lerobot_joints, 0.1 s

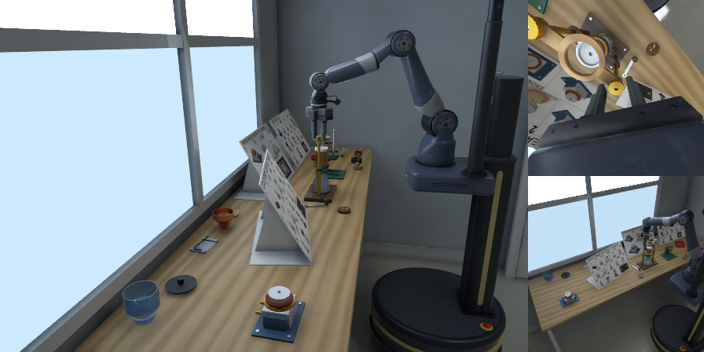R joints -18 35 72 0 73 -37, 534 155 1061, 0 0 -100, -82 57 1, 38. Torso joints 545. Base. Camera 298 1743 1420, 27 -91 -31, -96 -28 -4
{"j1.pos": -18.0, "j2.pos": 35.3, "j3.pos": 72.0, "j4.pos": 0.3, "j5.pos": 72.7, "j6.pos": -37.3, "grip.pos": 34, "t1.pos": 544.5, "forward.pos": 0.0, "left.pos": 0.0, "turn_left.pos": 0.0}

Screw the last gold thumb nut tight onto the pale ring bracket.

{"j1.pos": -18.1, "j2.pos": 35.1, "j3.pos": 72.4, "j4.pos": 0.1, "j5.pos": 72.2, "j6.pos": -64.7, "grip.pos": 34, "t1.pos": 544.5, "forward.pos": 0.0, "left.pos": -0.1, "turn_left.pos": 0.0}
